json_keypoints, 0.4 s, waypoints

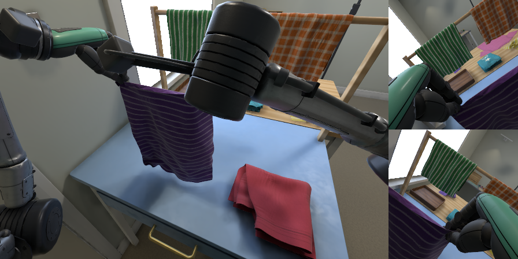R 466 28 1107, 44 12 -89, 90 -6 44, 0, tips 14 42 124, 25 45 124, 3 50 127, -13 47 121, -27 49 110. L 509 209 1126, 35 -27 -90, -82 38 -43, 0, tips 11 -41 125, 20 -48 125, 4 -51 126, -12 -47 122, -27 -49 109. Base. Head 6 32. Camera 155 9 1282, 76 8 -64, 10 -100 -1
{"right": {"points": [412.7, 13.6, 1214.2, 456.7, 28.4, 1103.1, 474.6, 27.1, 1111.8], "thumb": [13.8, 42.1, 124.0], "index": [25.2, 45.3, 123.9], "middle": [2.8, 49.9, 126.6], "ring": [-12.8, 46.7, 121.2], "little": [-27.1, 49.5, 109.6]}, "left": {"points": [467.2, 240.7, 1234.2, 500.4, 212.4, 1122.0, 516.8, 204.9, 1130.6], "thumb": [10.9, -41.0, 124.6], "index": [19.8, -48.2, 124.9], "middle": [3.9, -51.0, 126.2], "ring": [-12.4, -47.1, 121.9], "little": [-27.1, -48.9, 109.3]}, "base": [0.0, 0.0, 0.000], "head": [0.100, 0.551]}

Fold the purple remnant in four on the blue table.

{"right": {"points": [415.0, 12.7, 1204.8, 459.1, 27.7, 1093.7, 477.0, 26.4, 1102.4], "thumb": [17.7, 67.7, 112.2], "index": [19.3, 35.4, 119.3], "middle": [4.7, 39.8, 121.3], "ring": [-12.7, 46.5, 121.1], "little": [-27.1, 49.4, 109.6]}, "left": {"points": [470.3, 241.0, 1225.9, 503.7, 212.8, 1113.6, 520.1, 205.2, 1122.2], "thumb": [17.0, -60.0, 117.5], "index": [19.4, -38.7, 120.9], "middle": [4.4, -44.3, 122.9], "ring": [-12.3, -47.8, 121.9], "little": [-27.5, -49.6, 109.2]}, "head": [0.098, 0.551]}
